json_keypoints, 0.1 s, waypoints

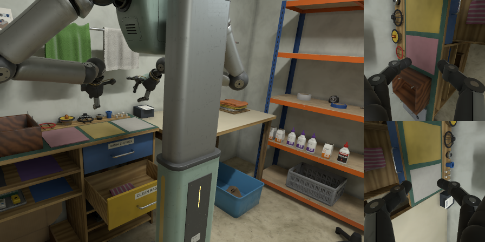R 426 -121 1034, 67 20 -71, 73 -1 69, 41, tips 0 -30 145, 23 103 129, 0 29 147, -23 103 129. L 421 120 1026, 67 -20 -72, -73 1 -68, 41, tips 0 30 145, 23 -103 129, 0 -29 147, -23 -102 129. Base. Camera -666 552 1286, 71 -65 -29, -66 -75 6
{"right": {"points": [345.5, -144.7, 1119.0, 404.1, -120.7, 1012.6, 448.5, -121.1, 1054.5], "thumb": [0.0, -30.1, 145.2], "index": [23.0, 102.5, 129.0], "middle": [0.0, 28.7, 146.8], "ring": [-23.0, 103.0, 128.7]}, "left": {"points": [341.2, 144.2, 1112.2, 398.9, 120.7, 1005.1, 443.8, 120.2, 1047.0], "thumb": [0.0, 30.4, 145.3], "index": [23.0, -102.7, 128.9], "middle": [0.0, -28.7, 146.8], "ring": [-23.0, -102.1, 129.1]}, "base": [0.0, 0.0, 0.000]}

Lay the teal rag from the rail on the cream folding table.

{"right": {"points": [345.9, -145.2, 1119.0, 403.7, -121.0, 1012.2, 448.6, -121.3, 1054.1], "thumb": [0.0, -29.0, 145.2], "index": [23.0, 102.6, 128.9], "middle": [0.0, 28.0, 146.8], "ring": [-23.0, 103.3, 128.4]}, "left": {"points": [341.7, 145.6, 1113.1, 398.9, 121.3, 1006.0, 443.9, 120.9, 1047.7], "thumb": [0.0, 30.7, 145.2], "index": [23.0, -103.0, 128.7], "middle": [0.0, -28.1, 146.8], "ring": [-23.0, -102.5, 128.7]}, "base": [-6.2, -39.8, 0.000]}
